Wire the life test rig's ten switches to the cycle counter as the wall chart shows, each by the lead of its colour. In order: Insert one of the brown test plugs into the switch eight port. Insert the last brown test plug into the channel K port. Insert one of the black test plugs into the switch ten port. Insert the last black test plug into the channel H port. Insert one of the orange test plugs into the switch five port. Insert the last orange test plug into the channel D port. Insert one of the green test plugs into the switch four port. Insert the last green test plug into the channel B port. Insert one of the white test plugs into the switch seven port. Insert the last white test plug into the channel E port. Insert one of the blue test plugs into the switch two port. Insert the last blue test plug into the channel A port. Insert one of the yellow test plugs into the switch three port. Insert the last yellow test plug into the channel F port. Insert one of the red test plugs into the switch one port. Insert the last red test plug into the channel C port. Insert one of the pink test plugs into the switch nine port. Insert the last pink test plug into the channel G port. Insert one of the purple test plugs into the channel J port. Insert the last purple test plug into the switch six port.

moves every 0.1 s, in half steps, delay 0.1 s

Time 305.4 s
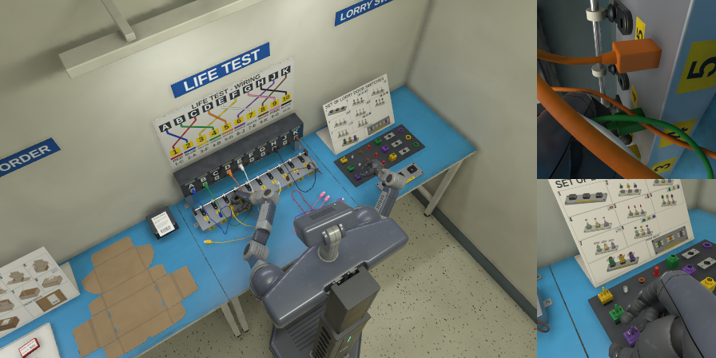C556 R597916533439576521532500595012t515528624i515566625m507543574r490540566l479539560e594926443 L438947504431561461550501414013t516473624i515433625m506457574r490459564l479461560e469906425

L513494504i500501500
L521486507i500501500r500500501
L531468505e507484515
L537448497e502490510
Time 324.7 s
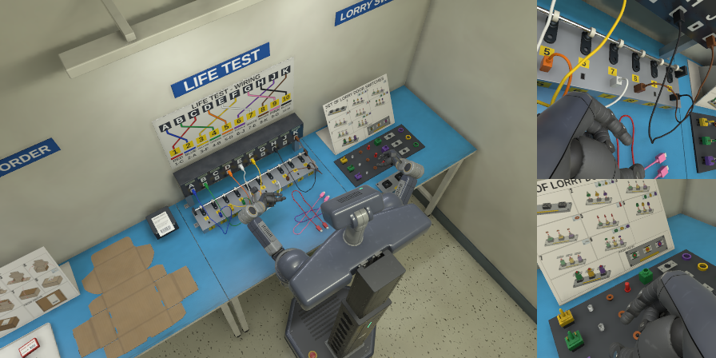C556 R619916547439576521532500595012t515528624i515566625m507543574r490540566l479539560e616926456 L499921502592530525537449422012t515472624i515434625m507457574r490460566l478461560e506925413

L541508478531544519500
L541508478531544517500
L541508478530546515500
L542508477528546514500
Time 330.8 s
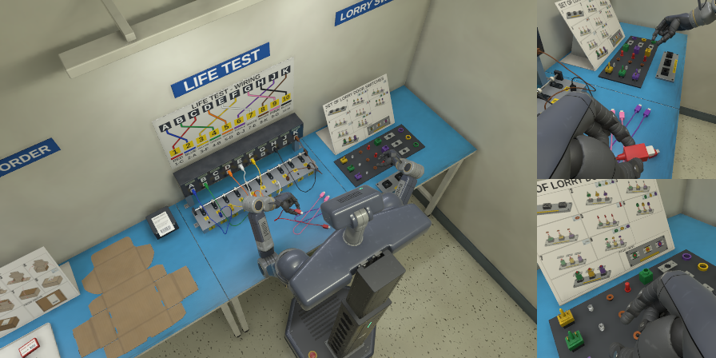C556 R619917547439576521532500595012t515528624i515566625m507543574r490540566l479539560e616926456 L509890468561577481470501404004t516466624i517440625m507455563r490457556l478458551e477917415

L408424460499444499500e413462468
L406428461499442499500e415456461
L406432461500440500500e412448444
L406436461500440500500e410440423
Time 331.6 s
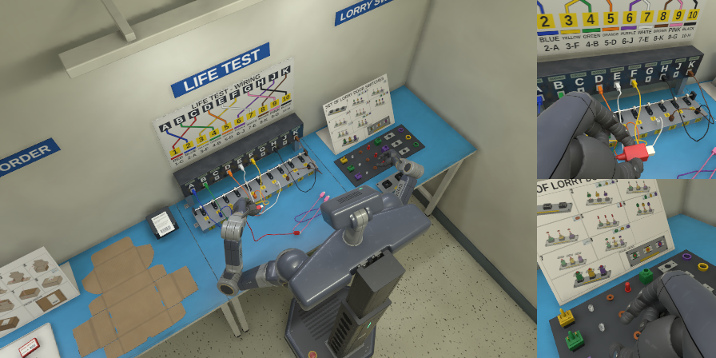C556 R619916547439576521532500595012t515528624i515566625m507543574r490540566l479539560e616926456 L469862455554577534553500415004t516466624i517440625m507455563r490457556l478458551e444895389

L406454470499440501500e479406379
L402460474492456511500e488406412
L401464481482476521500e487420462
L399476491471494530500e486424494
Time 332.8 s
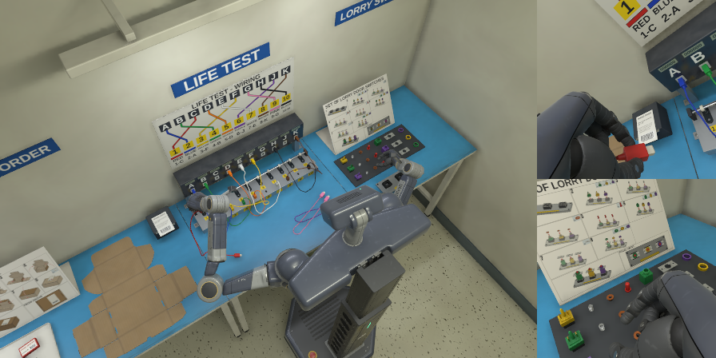C556 R619916547439577521532500595012t515528624i515566625m507543574r490540566l479539560e616926457 L415871461481598495570510429004t516466624i517440625m507455563r490457556l478458551e433857374

L522610566465516536500e499526589
L520612565465514533500e505530595
L518614562468512530500e512526596
L516616558472512529500e518532588
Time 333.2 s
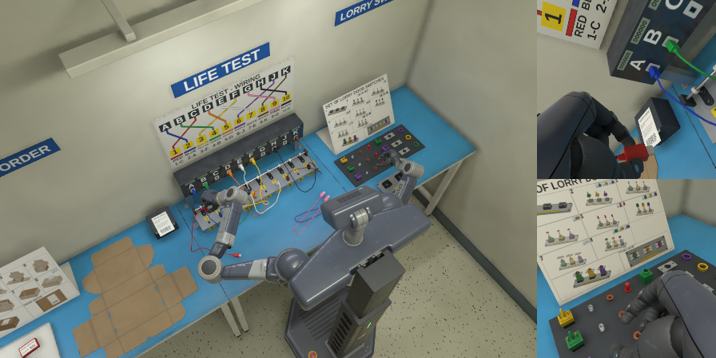C556 R619916547439576521532500595012t515528624i515566625m507543574r490540566l479539560e616926456 L417895474453584472560506420004t516466624i517440625m507455563r490457556l478458551e433860393

L513616552475512526500e526544585
L508618547480510520500e530548575
L502618541486508514500e535552565
L493608527492504509500e530550544
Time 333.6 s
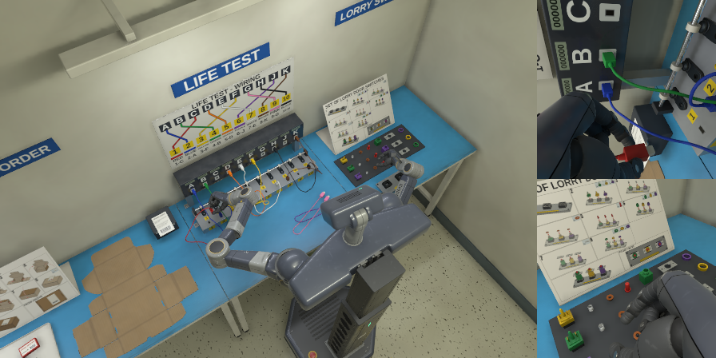C556 R619916547439576521532500595012t515528624i515566625m507543574r490540566l479539560e616926456 L417919486436566461554501416004t516466624i517440625m507455563r490457556l478458551e438868411

L485592513497504503500t503483494
L475560497t501483494i502517494
L470532485
L474514480
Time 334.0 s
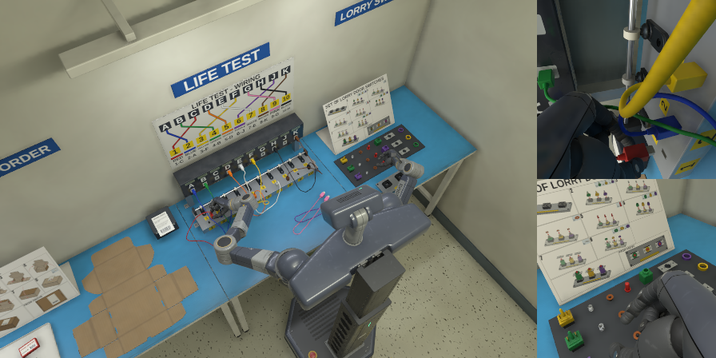C556 R619916547439576521532500595012t515528624i515566625m507543574r490540566l479539560e616926456 L413938490432561459552500414004t517466624i517440625m507455563r490457556l478458551e442877416

L483504486500500500500
L491500492
hold
hold
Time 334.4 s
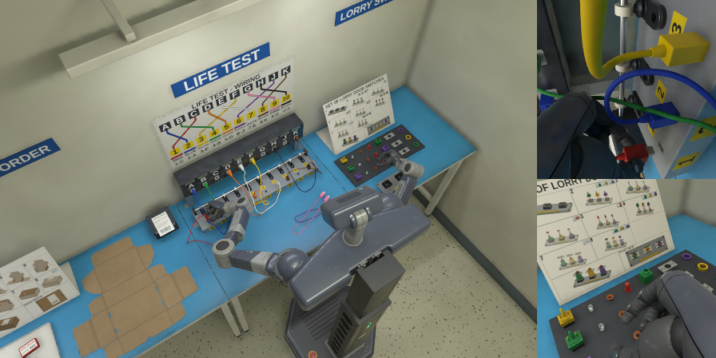C556 R619916547439576521532500595012t515528624i515566625m507543574r490540566l479539560e616926456 L408940487433562459552500414004t516466624i517440626m507455563r490457556l478458551e441878413

hold
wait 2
L500500497507500496500
L501502496513500493500
L501502496511500494500
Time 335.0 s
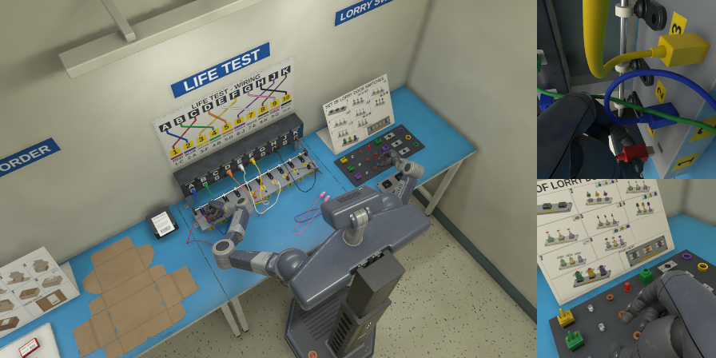C556 R619916547439576521532500595012t515528624i515566625m507543574r490540566l479539560e616926456 L408940487433563461552501414004t516466624i517440625m507455563r490457556l478458551e441878412

L501502496507500496500
L500502497
hold
hold
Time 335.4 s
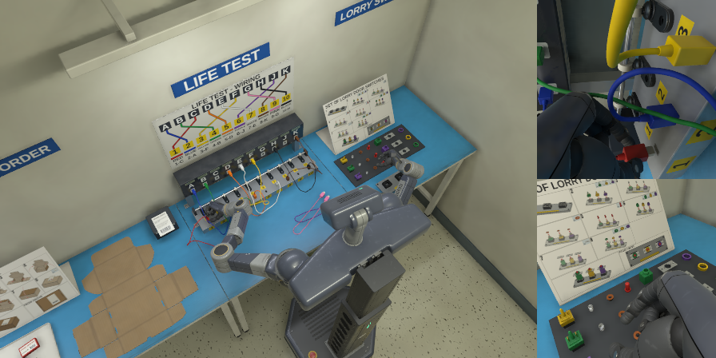C556 R619916547439576521532500595012t515528624i515566625m507543574r490540566l479539560e616926456 L409941486436568464552504415004t516466624i517440626m507455563r490457556l478458551e440879410

hold
hold
L501502499501500501500
L501504499
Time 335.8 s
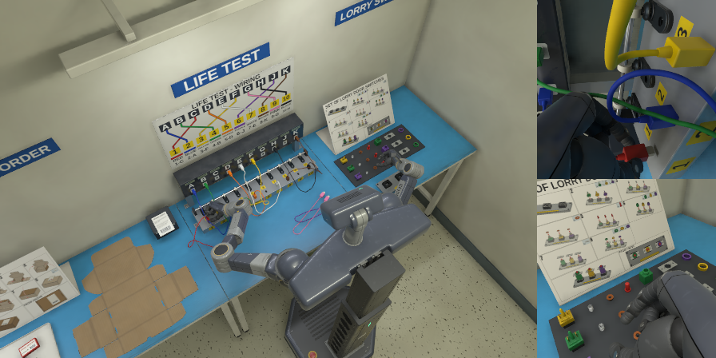C556 R619916547439576521532500595012t515528624i515566625m507543574r490540566l479539560e616926456 L409941487436568464552504415004t516466624i517440626m507455563r490457556l478458551e440879410

L503508497501500501500
L501510496503500503500
L501508496e500496503
Le500496503
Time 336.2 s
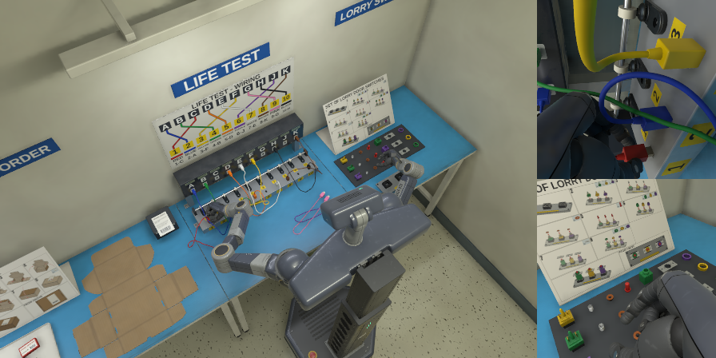C556 R619916547439576521532500595012t515528624i515566625m507543574r490540566l479539560e616926456 L409943487435567465552506415003t515466624i517440625m507455563r490457556l478458551e441880410

hold
hold
L500504494503500500500t502480493i503521492
L500506492507500501500t504470486i505530485l500500501
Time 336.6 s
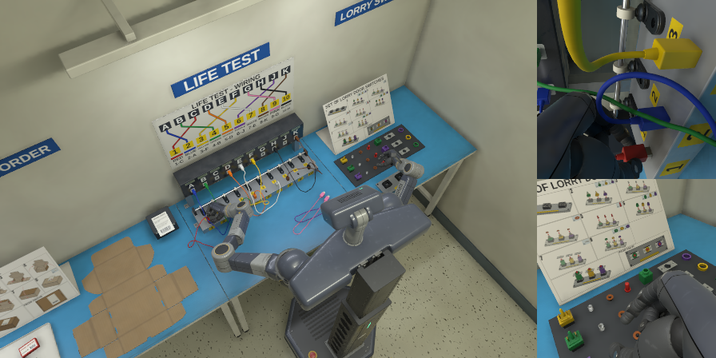C556 R619916547439576521532500595012t515528624i515566625m507543574r490540566l479539560e616926456 L409943487434567466551507415003t515466624i517440626m507455563r490457556l478458551e441880410

L501514490510500504500t504468485i505532484
L501520490510498507500
L503524489510498507500l501500500
L504528487511500506500
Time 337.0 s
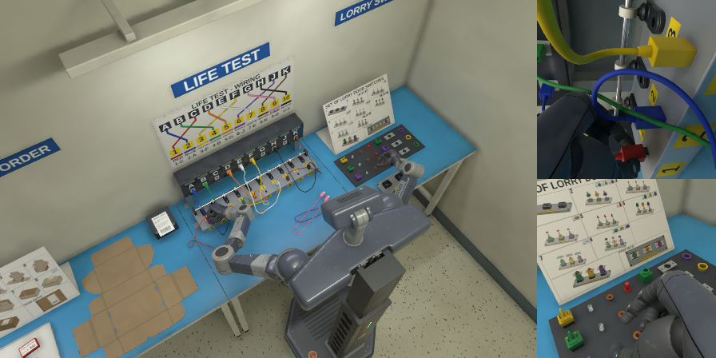C556 R620916547439576521532500595012t515528624i515566625m507543574r490540566l479539560e616926456 L409944486432567470551515415002t513464623i515439625m507455563r490457556l478458551e441882408

L503532486511500506500
L501534487509500503500
L498530487i507535483
L497526489
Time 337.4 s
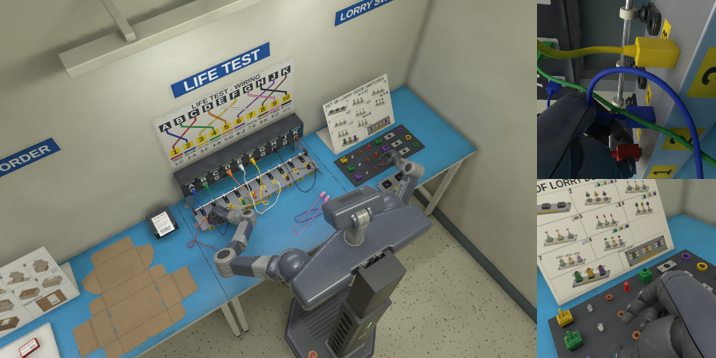C556 R620917547439576521532500595012t515528624i515566625m507543574r490540566l479539560e616926456 L410946486427565477550526417000t509461622i515437626m507455563r490457556l478458551e442885407

L498522490
hold
hold
L497514494489498492500t510477490i506534484m500500501r500500501
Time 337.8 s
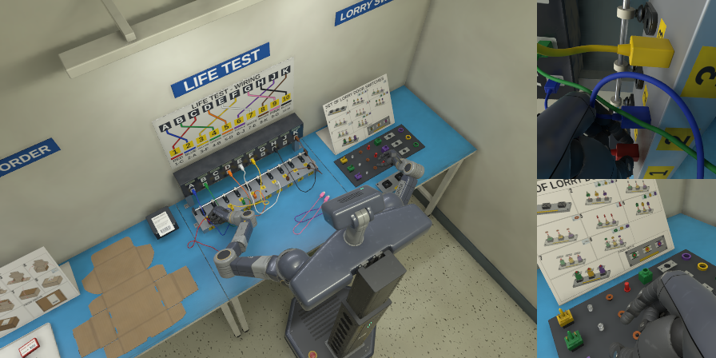C556 R620917547439576521532500595012t515528624i515566625m507543574r490540566l479539560e616926456 L410947486427565477549526417000t508460621i515436626m507455563r490457556l478458551e442886406

L496506499479498485500t509490497i504521492m500499503r500501502l500500502
L494500503477500483500t507506502i500504498m500501508r500502505l501503505e497476523
L497496506479500485500t506511502i499498499m499501509r500502509l501503507
L500498503486500492500t506511502i499497500m499501507r500502507l501502506
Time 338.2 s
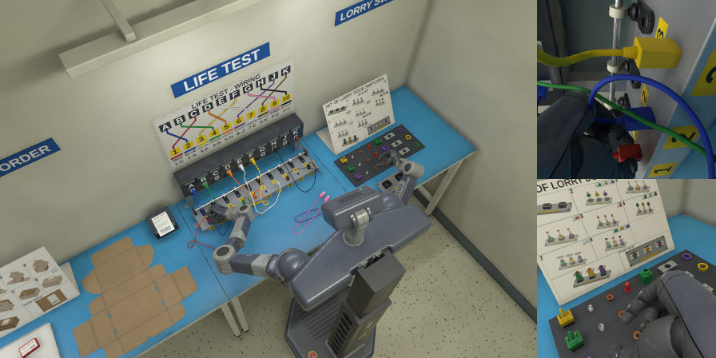C556 R619916547439576521532500595012t515528624i515566625m507543574r490540566l479539560e616926456 L410946486434567466552508415005t513467623i515437625m507456570r490459561l479460556e442881410

L500496500494500497500t503509501i499496500m500500505
Lt501503501i500498500m500500502r500500502l500500502
Lt499500500i499500500m500500502
Lt499498500i500501500r500500501
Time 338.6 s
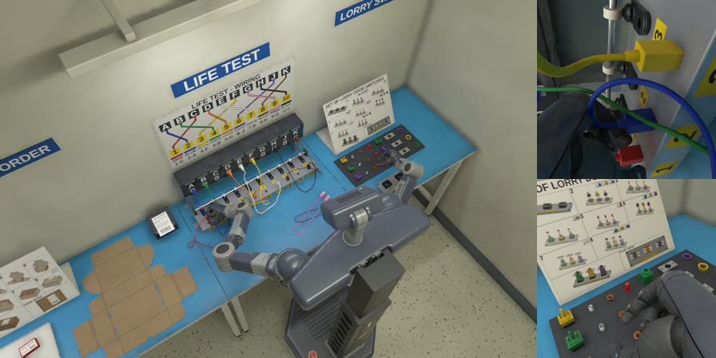C556 R619916547439576521532500595012t515528624i515566625m507543574r490540566l479539560e616926456 L410946487435567464552505415014t516474625i515433625m506456574r490460565l479461559e442881411

hold
L501500499
hold
hold
L501500499
hold
L501500499
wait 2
L513494504
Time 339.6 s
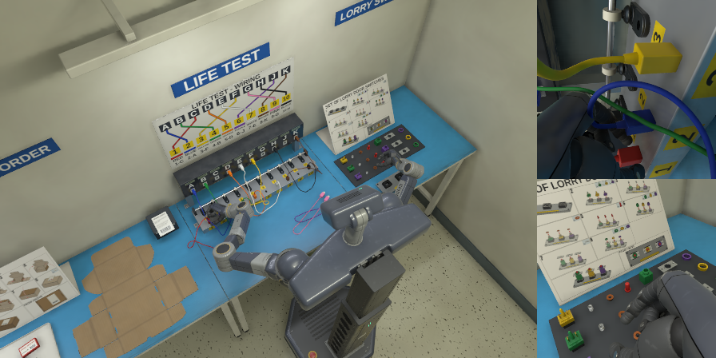C556 R619916547439576521532500595012t515528624i515566625m507543574r490540566l479539560e616926456 L410946487435567464552505415012t515472625i515434625m506456574r490460566l479461560e442881411

L524486510
L533466507
L537446497500500497500
L535430476497500486500e479464476
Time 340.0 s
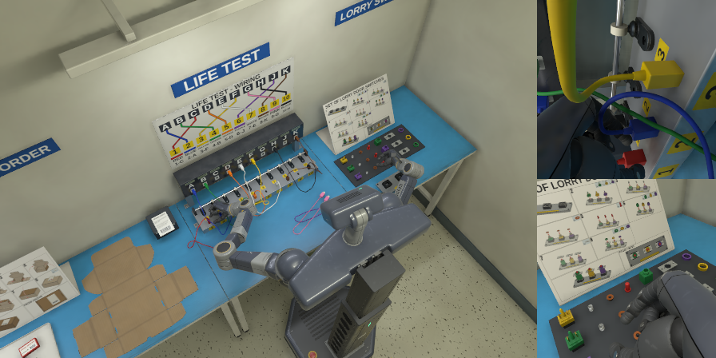C556 R619916547439576521532500595012t515528624i515566625m507543574r490540566l479539560e616926456 L415943488435567465552505415012t515472625i515434625m506456574r490460566l479461560e442880413

L531424454494500472500e471456458
L525438443488500458500
L523460442484502448500
L532474453481506445500
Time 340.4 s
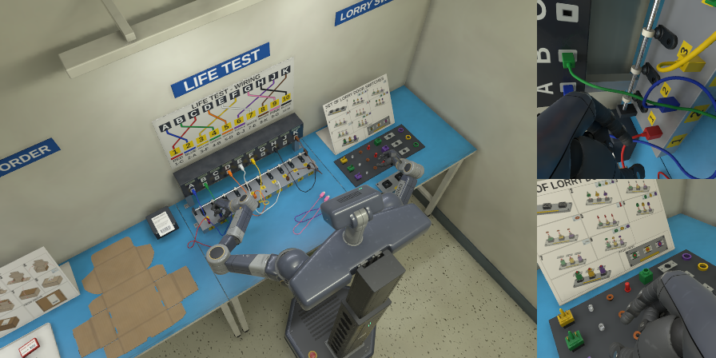C556 R619916547439576521532500595012t515528624i515566625m507543574r490540566l479539560e616926456 L422928480449577461551491415012t515472625i515434625m506456574r490460566l479461560e437872404

L542482466480510444500
L548488474480514444500
L549492478481518445500
L551494480485522446500e501506501
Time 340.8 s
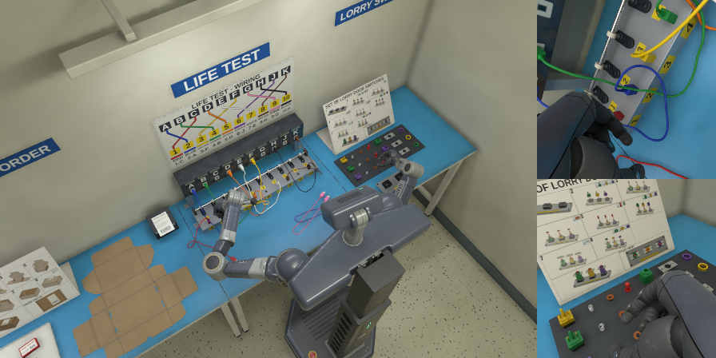C556 R619916547439576521532500595012t515528624i515566625m507543574r490540566l479539560e616926456 L432924472480585451534459415012t515472625i515434625m506456574r490460566l479461560e435871398

L554496482490526448500
L552496484495528451500
L554498485501530450500
L554498485509530450500
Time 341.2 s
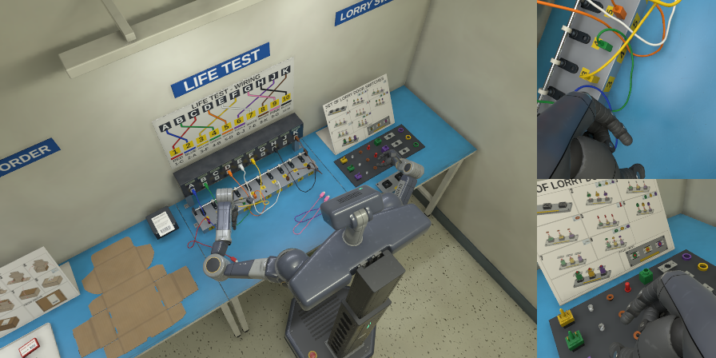C556 R619916547439576521532500595012t515528624i515566625m507543574r490540566l479539560e616926456 L445923468503584445497446416012t515472625i515434625m506456574r490460566l479461560e436874397

L554496485514530452500
L554496485516526452500
L556498485521522450500e517546483
L561500484524520450500e521550479
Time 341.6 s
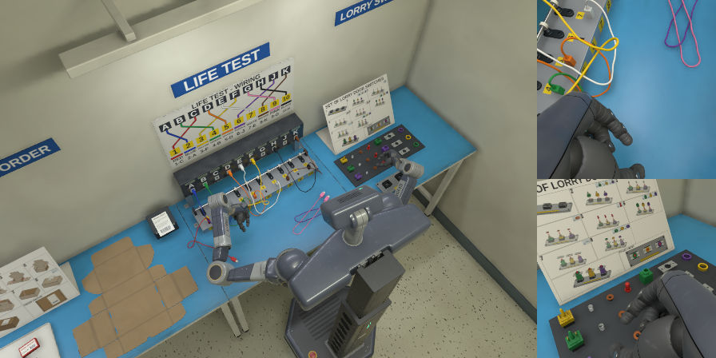C556 R619916547439576521532500595012t515528624i515566625m507543574r490540566l479539560e616926456 L457923465523584450460462417012t515472625i515434625m506456574r490460566l479461560e438884394

L563498484524518453500
L559498485519512460500
L548498488512508470500
L528500491505504483500
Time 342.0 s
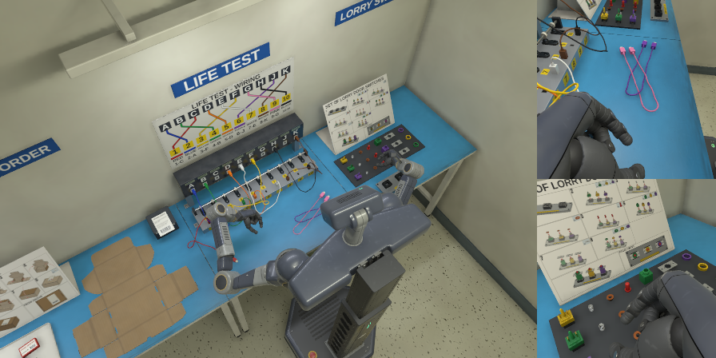C556 R619916547439576521532500595012t515528624i515566625m507543574r490540566l479539560e616926456 L472922462546579460441494420012t515472625i515434625m506456574r490460566l479461560e444896389

L510500496
hold
hold
hold
B500501500
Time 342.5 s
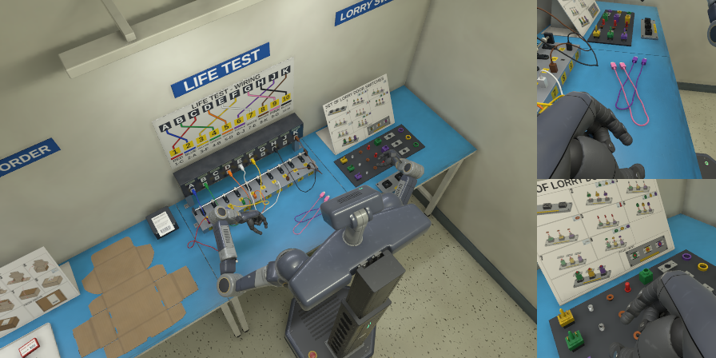C556 R619916547439576521532500595012t515528624i515566625m507543574r490540566l479539560e616926456 L475922461551576461439500421012t515472625i515434625m506456574r490460566l479461560e446899388

B500508500
B500520500
L496500496 B501534500
B501546500
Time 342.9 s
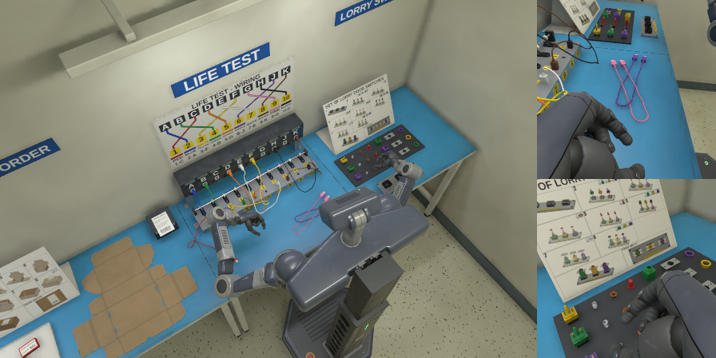C556 R615917544439576521532501595012t515528624i515566625m507543574r490540566l479539560e613926454 L472922459551577460439499421012t515472625i515434625m506456574r490460566l479461560e443899386

B501554501
B501557501
B501556500
B501551500
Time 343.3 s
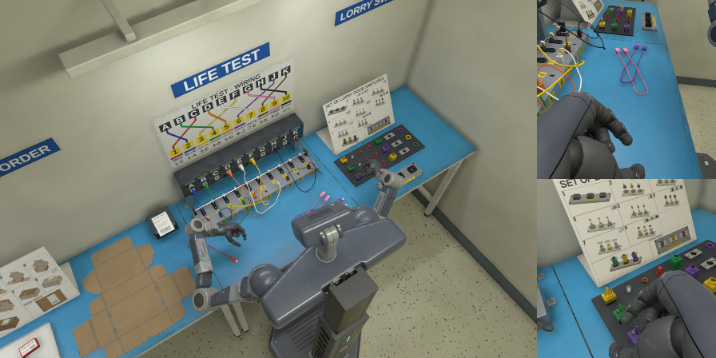C556 R592916531439577521532500595012t515528624i515566625m507543574r490540566l479539560e593926443 L449922446551576461439500421012t515472625i515434625m506456574r490460566l479461560e423899374

B501542500
B501530500
B500516500
hold
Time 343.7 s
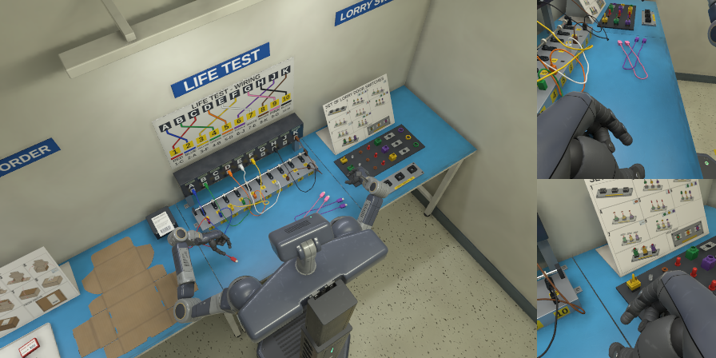C556 R578916522439577521532500595012t515528624i515566625m507543574r490540566l479539560e576926433 L434922437552576461439501421012t515472625i515434625m506456574r490460566l479461560e406899365

hold
hold
hold
hold
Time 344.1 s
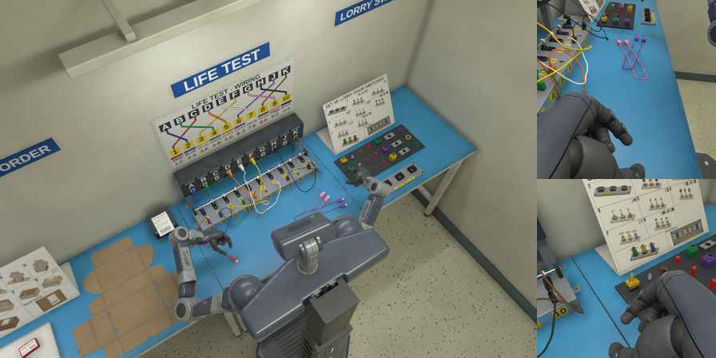C556 R579917523439576521532500595012t515528624i515566625m507543574r490540566l479539560e576926432 L436922438551577461439500421012t515472625i515434625m506456574r490460566l479461560e406899364

hold
hold
hold
hold
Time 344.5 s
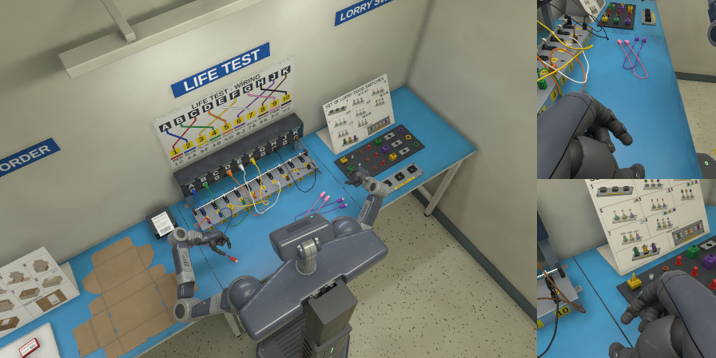C556 R578916523439576521532500595012t515528624i515566625m507543574r490540566l479539560e576926432 L435922437551576461439500421012t515472625i515434625m506456574r490460566l479461560e405899364

hold
L497520503
L493544507
L490566513
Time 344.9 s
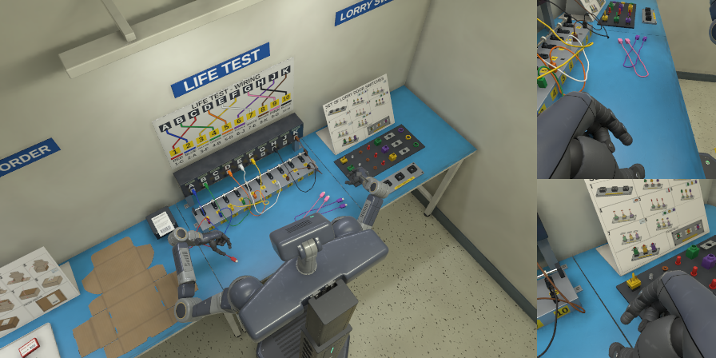C556 R578916523439576521532500595012t515528624i515566625m507543574r490540566l479539560e576926432 L434925438551576461439500421012t515472625i515434625m506456574r490460566l479461560e406899365

L489580517
L492578514e509510523
L492566511e506504520
L494548506
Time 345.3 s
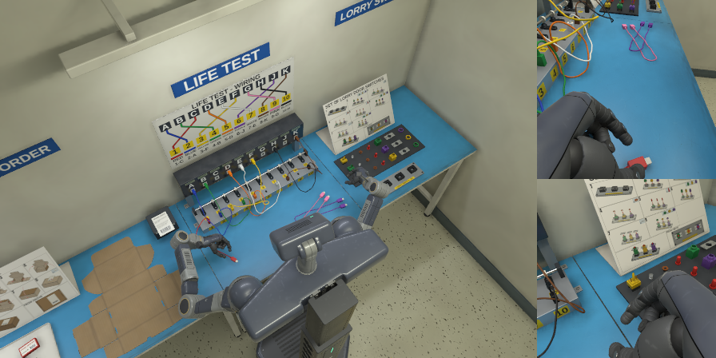C556 R578916523439576521532500595012t515528624i515566625m507543574r490540566l479539560e576926432 L432942442551576460439500421012t515472625i515434625m506456574r490460566l479461560e409902369

L499534501
L501516499
hold
hold
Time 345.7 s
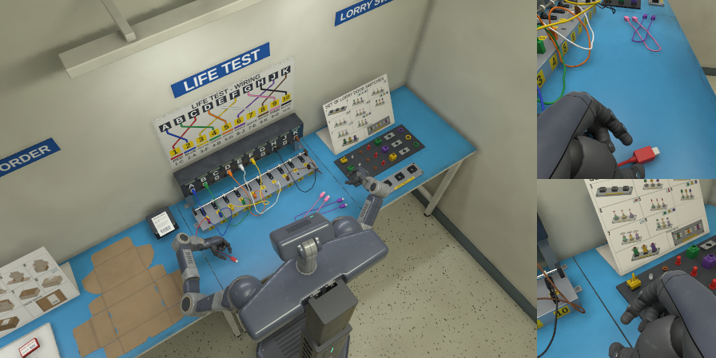C556 R579916523439576521532500595012t515528624i515566625m507543574r490540566l479539560e576926432 L432948442551576461439500421012t515472625i515434625m506456574r490460566l479461560e410904371

L499500499
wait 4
L500498497
hold
L500498497
hold
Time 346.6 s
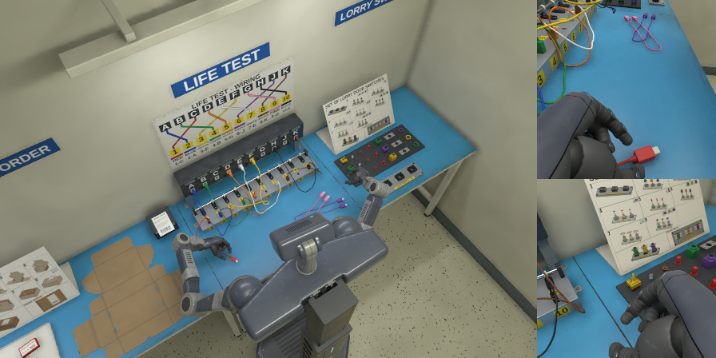C556 R579916523439576521532500595012t515528624i515566625m507543574r490540566l479539560e576926432 L432948442551576461439500421012t515472625i515434625m506456574r490460566l479461560e410903371

hold
L514504494500496500500
L528512491500490500500
L528518491500490500500
L520522494
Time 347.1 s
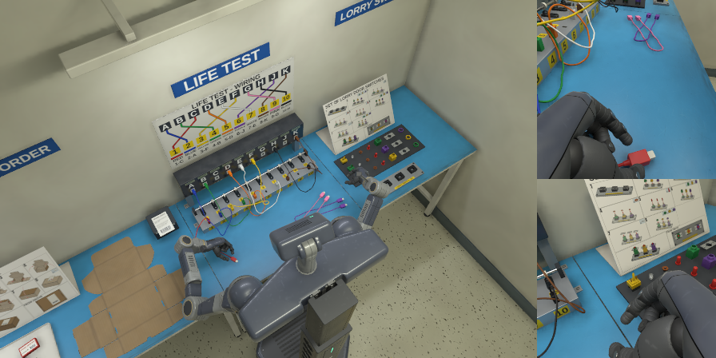C556 R578916523439576521532500595012t515528624i515566625m507543574r490540566l479539560e576926432 L435950441553576463443500418012t515472625i515434625m506456574r490460566l479461560e412906368

L511524497500498500500
L504522499
L500516497
L500512497
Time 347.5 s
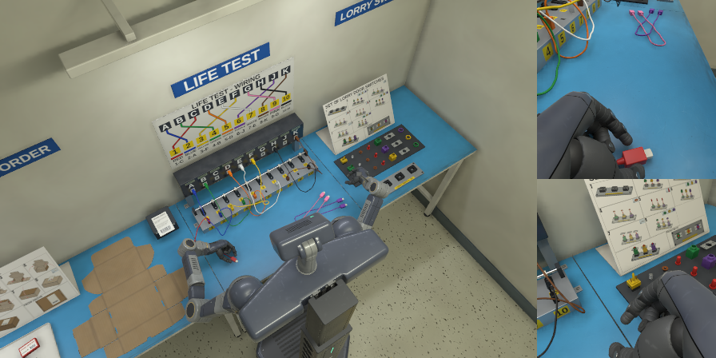C556 R578916523439576521532500595012t515528624i515566625m507543574r490540566l479539560e576926432 L437955441553576464444500417012t515472625i515434625m506456574r490460566l479461560e414909366

hold
hold
hold
Lt500495500i501505500
hold
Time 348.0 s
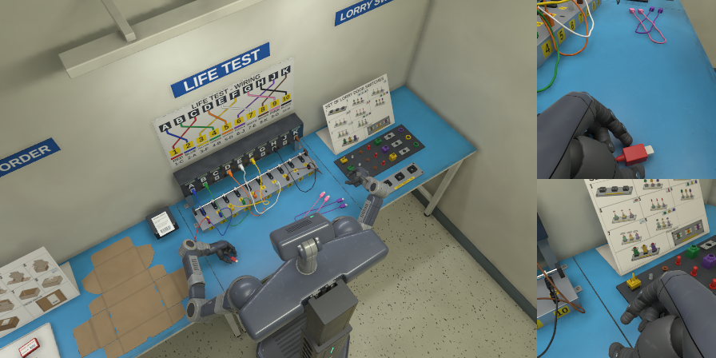C556 R579916523439576521532500595012t515528624i515566625m507543574r490540566l479539560e576926432 L437956441553576464444500417012t515472625i515434625m506456574r490460566l479461560e415909367

Lt500495500i500505500
Lt500495500i500505500
Lt500499499i500502499
Lt500493498i501508498m500500498r500500499l500500499
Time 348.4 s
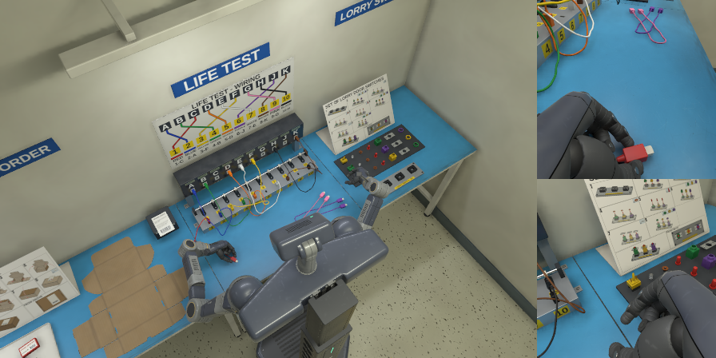C556 R579916523439576521532500595012t515528624i515566625m507543574r490540566l479539560e576926432 L437956441553576464444500417005t515468625i515439626m506456575r490460566l479461560e415909366

Lt501486495i502513495m500500497r500500497l500500497
Lt502482494i503516494l501500497
Lm500500497r500500497
Li503516494m500500497r500500497l501499497
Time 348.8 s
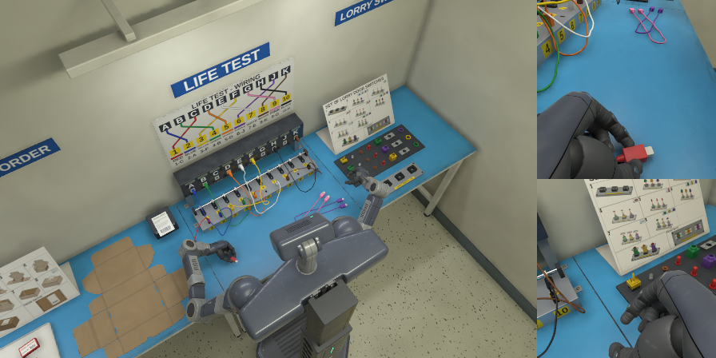C556 R579916523439576521532500595012t515528624i515566625m507543574r490540566l479539560e576926432 L437956441553576464444500417003t515467624i516440625m506456572r490460563l479461557e415909367

Li502516494m500500497
Lm500500497r500500497
Lm500500497r500500497l500500498
L501492499
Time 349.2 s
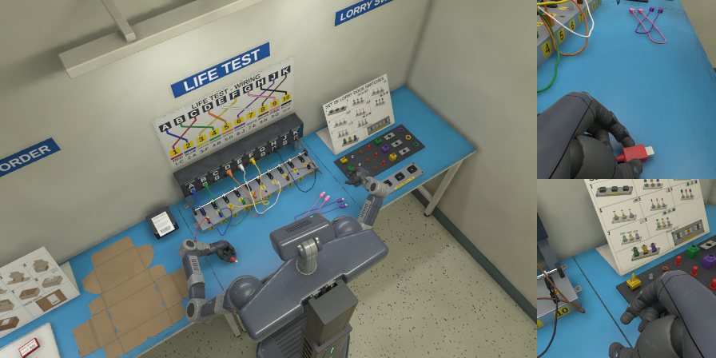C556 R579916523439576521532500595012t515528624i515566625m507543574r490540566l479539560e576926432 L437956441553576464444500417003t515467624i516440625m506456568r490460560l479460554e415909366

L501480499m500500497r500499497l500500498
L500462497e487488493
L501442499
L503428500500488500500m500499497r499499499l500499499
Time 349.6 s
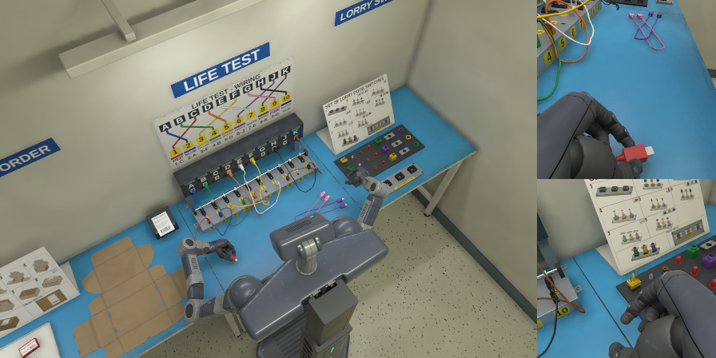C556 R579916523439576521532500595012t515528624i515566625m507543574r490540566l479539560e576926432 L437950441553577464444500417004t515467624i516440625m506456565r490459557l479460552e413908366

L506418500500464500500
L507418499501448499500e518514433
L508426500501444499500r500499499l500499499
L510438507500444500500
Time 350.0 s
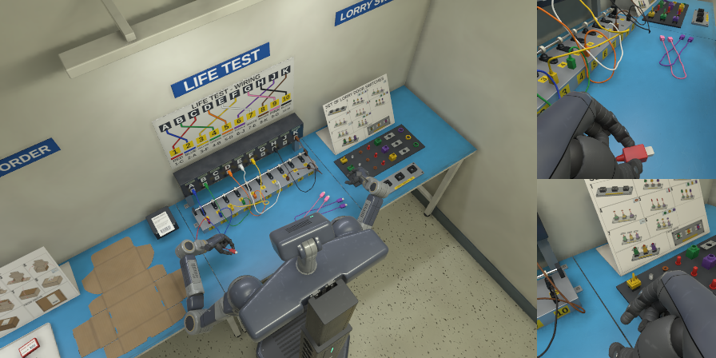C556 R579916523439576521532500595012t515528624i515566625m507543574r490540566l479539560e576926432 L439931442562577485476500403004t515467624i516440625m506455563r490458556l478459551e416910352

L509448517500444500500
L507458527499444499500
L507466532499444499500
L507474535500444500500e524518496
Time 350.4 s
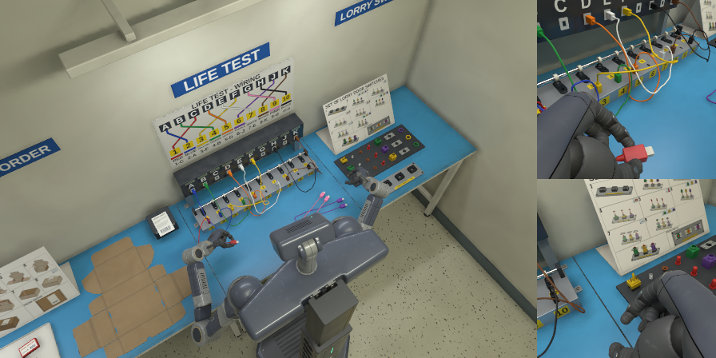C556 R579916523439576521532500595012t515528624i515566625m507543574r490540566l479539560e576926432 L441922448563577508514500401004t515467624i516440625m506455562r490458556l478458551e421913347

L507480538500444500500
L506484540498448490500
L502490541496454476500
L500494542490460465500
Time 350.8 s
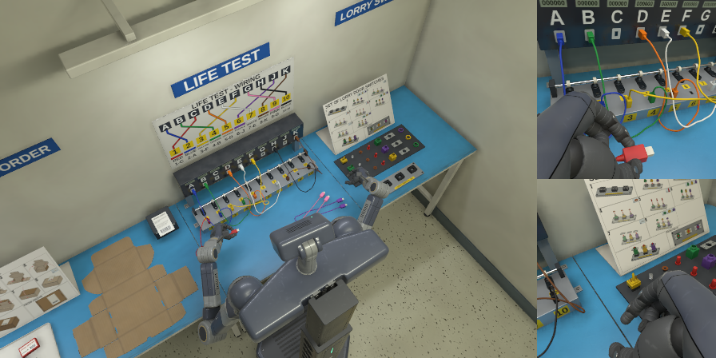C556 R579916523439576521532500595012t515528624i515566625m507543574r490540566l479539560e576926432 L442918458559574533552496415004t515467624i516440625m506455562r490458556l478458551e427918349

L499498541488466458500
L498498540490468456500
L498498540491466455500
L498500540491466455500e496500533
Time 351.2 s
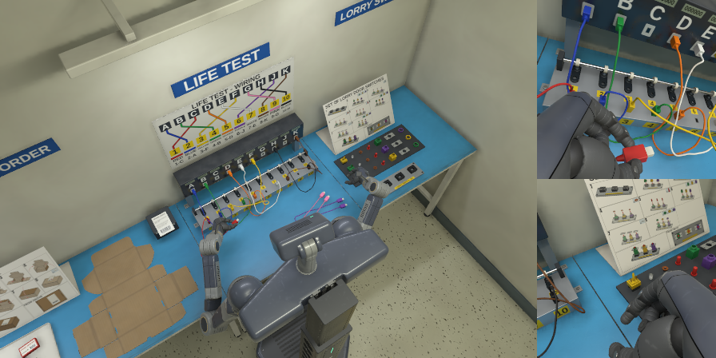C556 R578916523439576521532500595012t515528624i515566625m507543574r490540566l479539560e576926432 L442917468570556544567470432004t515467624i516440625m506455562r490458556l478458551e427919357

L498500540490466456500e495496531
L495500540490466456500
L493500541490468453500
L493502541490468453500
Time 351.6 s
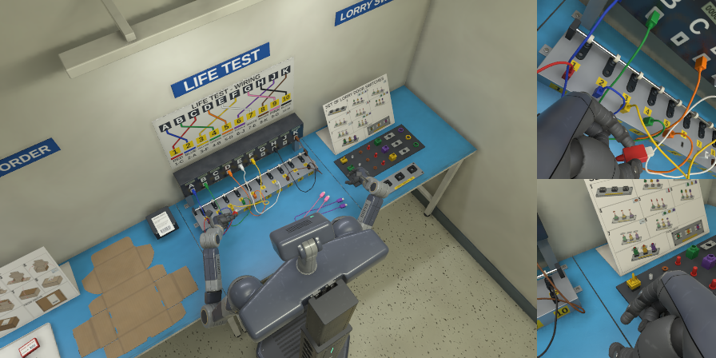C556 R579916523439576521532500595012t515528624i515566625m507543574r490540566l479539560e576926432 L441916478573535559566441454004t515467624i516440625m506455562r490458556l478458551e427919365

L491502541490466456500
L488502541490466456500
L486502543490466456500
L483502545490466456500
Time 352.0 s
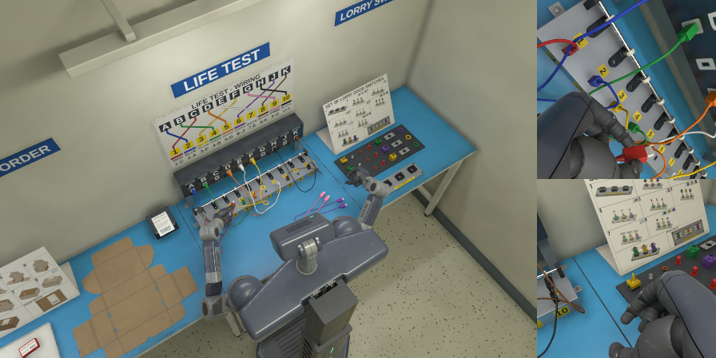C556 R579916523439576521532500595012t515528624i515566625m507543574r490540566l479539560e576926432 L439916489565517574550417475004t515467624i516440625m506455562r490458556l478458551e427918372

L479502547491468455500e492486537
L478504548491468455500e490484538
L474504553490466456500
L469502557490468459500
